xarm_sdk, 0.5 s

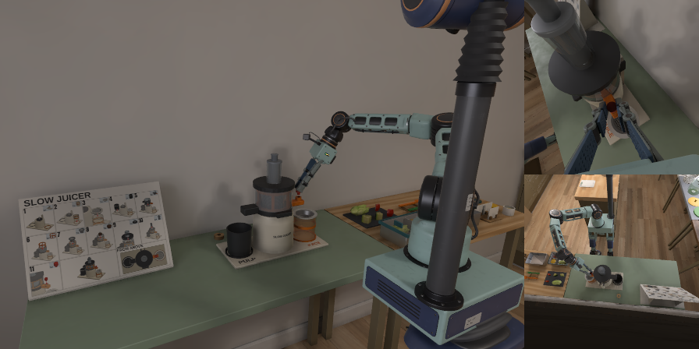R 610 15 970, 16 50 -85, 95 -31 0, 20. Base. Camera -467 737 1401, 85 -44 -29, -46 -89 1
arm.set_servo_cartesian([610.1, 14.9, 969.8, -179.8, -31.7, 71.8])
arm.set_gripper_position(124)
base.move(0.0, 0.0, 0.0)

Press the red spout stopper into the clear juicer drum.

arm.set_servo_cartesian([610.1, 14.6, 948.8, -179.8, -31.8, 71.8])
arm.set_gripper_position(0)
base.move(-0.1, 0.1, 0.0)
